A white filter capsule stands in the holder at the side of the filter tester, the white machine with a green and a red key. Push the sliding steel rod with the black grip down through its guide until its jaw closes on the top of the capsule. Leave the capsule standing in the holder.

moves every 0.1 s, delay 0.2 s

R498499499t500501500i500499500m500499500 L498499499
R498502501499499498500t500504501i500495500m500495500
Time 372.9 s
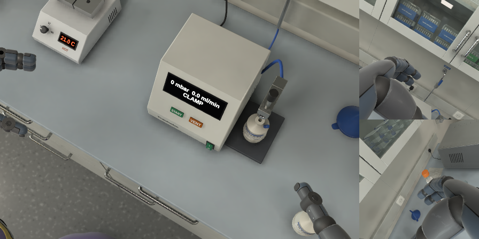C570 R543621267504545589590536477083t517489604i526592607m507592607e537640177 L444634307594533502502500400083t517511604i526408607m507408607e342627324

R499507504497497496500
R499515511495495493500t500508501i500495500m500495500e504513509
R500522517494494491500t500507501i500495500m500495500e503513508
R500530522493493490500t500506500i500495500m500495500e504518513
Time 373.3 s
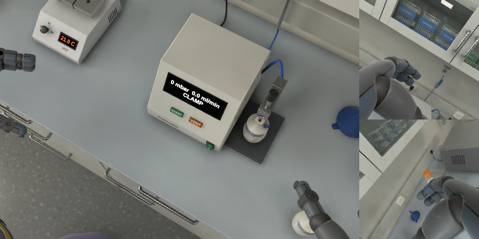C570 R543624268503548588593532479080t517492605i526588607m507588607e538641178 L444634307594533502502500400083t517511604i526408607m507408607e342627324

R499536526492492489500t500505500i500495500m500495500e505529521
R499538529492491488500t500504500i500495500m500495500e503530524
R499538530492491488500t500505500i500495500m500495500
R499538530492492488500t500505500i500495500m500495500
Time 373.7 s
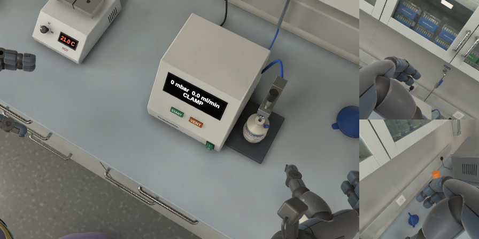C570 R544639279501557582598515488066t517500606i526582607m507582607e540650185 L444634307594533502502500400083t517511604i526408607m507408607e342627324

R499538531493492488500t500505500i500495500m500495500
R499537532493492488500t500505500i500495500m500495500
R499537532492491488500t500505500i500495500m500495500
R499536533492491488500t500504500i500495500m500495500
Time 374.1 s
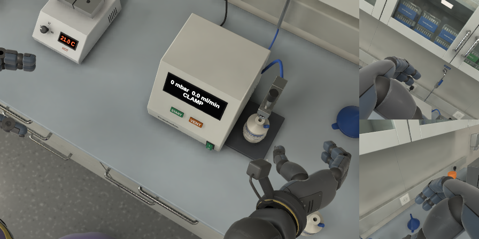C570 R544656293502566575600496501055t517505606i526576607m507576607e540661194 L444634307594533502502500400083t517511604i526408607m507408607e342627324

R499536534492492488500t500504500i500495500m500495500
R499532533492492488500t500504500i500495500m500495500
R499528531492492488500t500504500i500495500m500495500
R498523527493492489500t500504500i500495500m500495500
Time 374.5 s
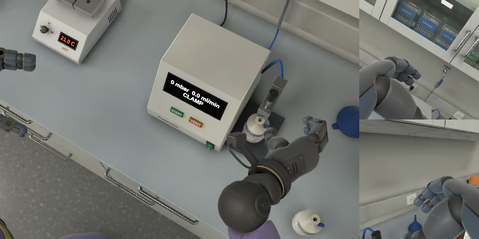C570 R545673308506574567597479515045t517510606i526571607m507571607e537672205 L444634307594533502502500400083t517511604i526408607m507408607e342627324

R498518523494493491500t500504500i500495500m500495500
R499513519495494493500t500504500i500495500m500495500
R499508514496496494500t500504500i500495500m500495500
R499505509498498496500t500504500i500495500m500495500
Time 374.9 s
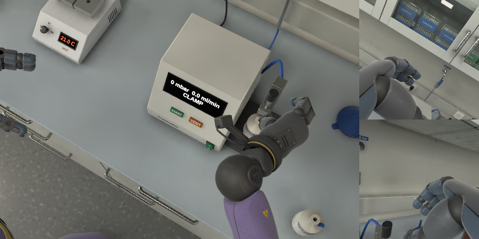C570 R545683320510580560590467529035t517515606i526565607m507565607e534677214 L444634307594533502502500400083t517511604i526408607m507408607e342627324

R499502505t500504500i500495500m500495500
Rt500504500i500495500m500495500
R499499500t500504500i500495500m500495500
Rt500504500i500495500m500495500
